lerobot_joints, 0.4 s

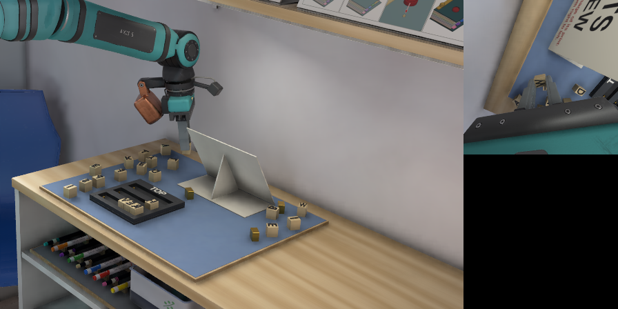R joints -3 14 95 -7 67 -124, 803 15 853, 9 -10 -99, -77 -64 0, 21. Camera -392 -1174 1490, 70 61 -36, 68 -73 7
{"j1.pos": -3.0, "j2.pos": 13.6, "j3.pos": 94.5, "j4.pos": -6.8, "j5.pos": 66.9, "j6.pos": -124.0, "grip.pos": 19}

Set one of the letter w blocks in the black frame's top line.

{"j1.pos": 1.4, "j2.pos": 3.5, "j3.pos": 106.6, "j4.pos": -7.6, "j5.pos": 67.4, "j6.pos": -104.9, "grip.pos": 0}
